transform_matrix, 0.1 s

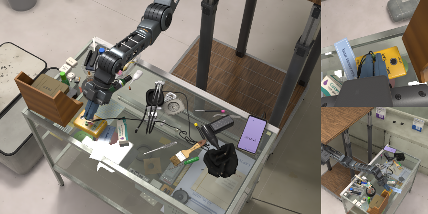R 239 884 81, 5 67 -74, 100 -8 -1, 7. Camera -490 1466 1495, 31 -45 -84, -84 -54 -2
matrix: 0.065 0.997 0.050 0.239 0.734 -0.082 0.674 0.884 0.676 -0.007 -0.737 0.081; gripper: 0.007

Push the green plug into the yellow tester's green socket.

matrix: 0.065 0.997 0.051 0.243 0.734 -0.082 0.674 0.882 0.676 -0.007 -0.737 0.076; gripper: 0.000
